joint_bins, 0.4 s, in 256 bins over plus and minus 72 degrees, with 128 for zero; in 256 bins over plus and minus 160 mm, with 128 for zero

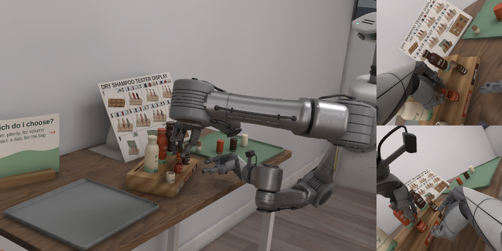R joints 20 6 -65 104 -63 -99 152, 541 -1 900, 93 24 -27, 28 -95 10, 27, tips 14 21 134, 16 81 135, 7 47 80, -11 44 71. L joints 87 43 -95 120 36 -73 81, 631 29 936, 19 21 -96, -90 43 -9, 12, tips 16 -36 134, 26 -65 136, 7 -65 135, -11 -47 60. Torso joints 680. Base. Camera -23 1462 1497, 39 -88 -28, -90 -42 7

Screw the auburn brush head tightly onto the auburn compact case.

143 117 129 104 140 112 148 65 128 128 128 128 128 128 128 128 128 128 128 128 128 128 128 128 128 128 128 0 128 128 128 128 128 128 128 128 128 128 128 128 128 128 128 128
